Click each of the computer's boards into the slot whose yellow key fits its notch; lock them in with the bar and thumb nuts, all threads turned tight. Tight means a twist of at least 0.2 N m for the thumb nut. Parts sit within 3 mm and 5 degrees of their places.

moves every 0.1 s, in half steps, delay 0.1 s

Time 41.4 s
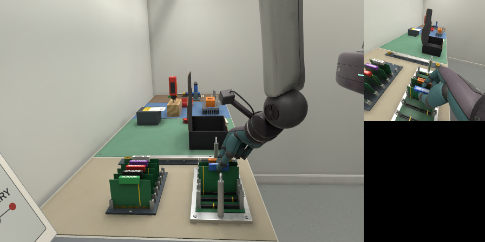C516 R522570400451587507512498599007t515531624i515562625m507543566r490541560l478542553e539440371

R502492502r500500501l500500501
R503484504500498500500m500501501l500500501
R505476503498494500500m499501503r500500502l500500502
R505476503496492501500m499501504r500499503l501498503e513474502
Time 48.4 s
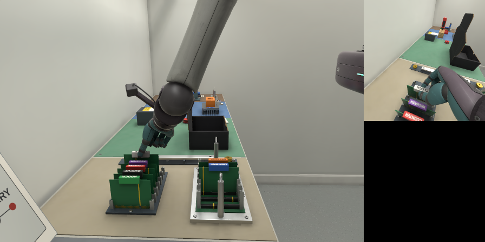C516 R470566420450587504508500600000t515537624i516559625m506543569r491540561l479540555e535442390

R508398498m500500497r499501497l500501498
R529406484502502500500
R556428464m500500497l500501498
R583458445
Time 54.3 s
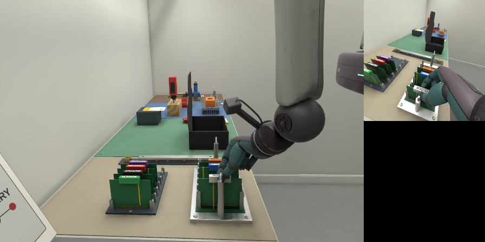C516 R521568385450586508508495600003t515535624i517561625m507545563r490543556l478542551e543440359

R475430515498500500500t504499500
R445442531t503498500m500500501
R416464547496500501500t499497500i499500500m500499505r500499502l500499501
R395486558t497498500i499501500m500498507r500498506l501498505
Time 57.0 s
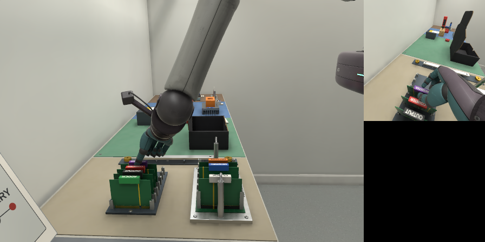C516 R469572411450587504508500600006t516531625i515562625m506543574r490540566l479539560e533449385

Rt499506499i500496500
hold
Rt500505500i501495500
Rt500501500i500498500
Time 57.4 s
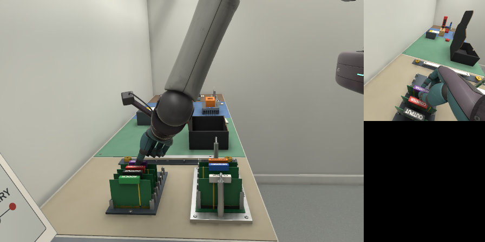C516 R469572411450587504508500600001t515535625i516559626m506543574r490540566l479539560e532449385

Rt501505498i501494498m500500499r500500499l500500499
Rt501509496i501490496m500500497r500500497l501500497
R502496502t501511496i502489496
R502482502t501512496m500500497r500500497l501501497
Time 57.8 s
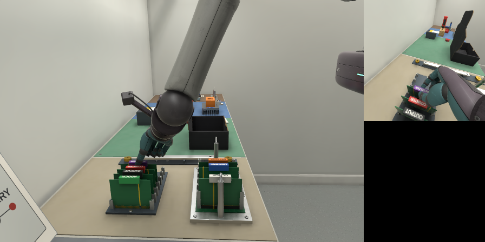C516 R469571411450587504508500600000t515535624i516558625m506544571r491540563l479539557e533449385

R502464502m500500497r500500497l501500497
R502444502t501511497m500500497l500500498
R502428502m500500497r500500497l500500498
R502408502
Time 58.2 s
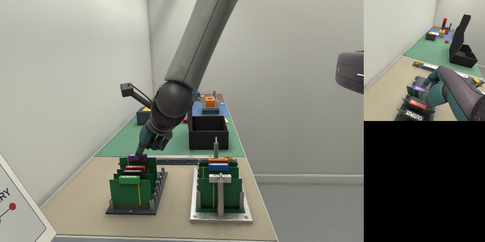C516 R469562411450587504508500600000t515536624i516558625m506544568r491540559l479539554e535442386

R509394502m500500497r499501497l500501498
R540406506500502500500
R579432507m500500497l500501498
R610464509500502500500
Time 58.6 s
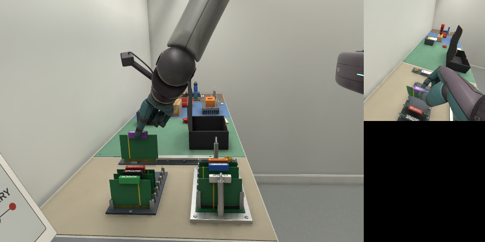C516 R474548412450587504508500600000t515536624i516558625m506544565r490541557l479540552e543428388

R624484508m500501498r500501499l500501499
R631496511500502500500e535460479
R633500510
R633500510498504500500t502511497r500502499
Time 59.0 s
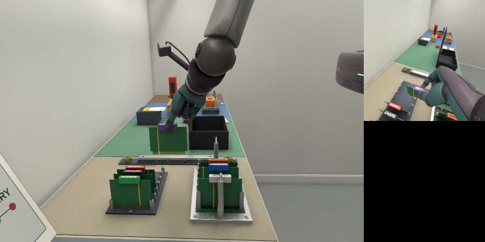C516 R496546413450587505509500600001t515536624i516558625m506545563r490542556l478541551e550420385

R631500511
R624504510
R610512511
R581534508
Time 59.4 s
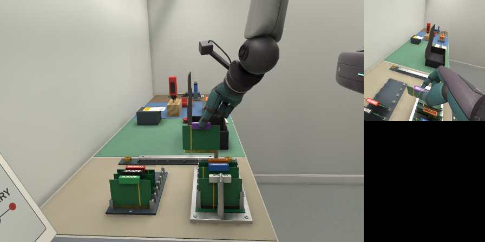C516 R517547414450586505510501599001t515536624i516558625m506545563r490543556l478541551e553417383

R548554505
R521562502
R509556502
R504536501
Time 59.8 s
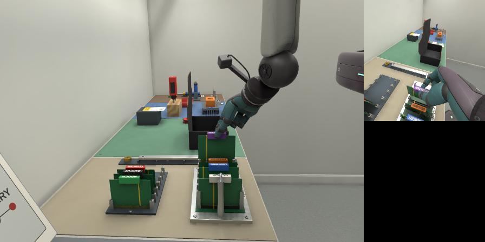C516 R523557415450587505510501599001t515536624i516558625m506545563r490543556l478541551e545426382

hold
hold
hold
hold
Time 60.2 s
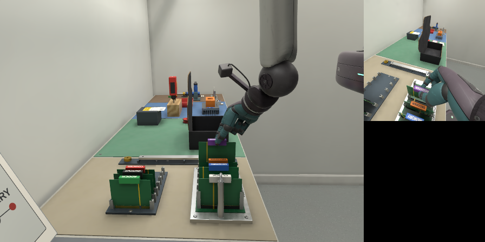C516 R523559415450587505510501599001t515536624i516558625m506545563r490543556l478541551e543428382

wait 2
R503500504
R503504504498498498500
R503508505496498499500
R503512504
R503512504
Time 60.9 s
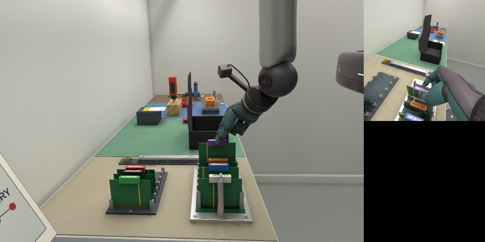C516 R523560415451587503510502600001t515536624i516558625m506545563r490543556l478541551e543429383

R502512502
R502512502
R504512501
R502510502
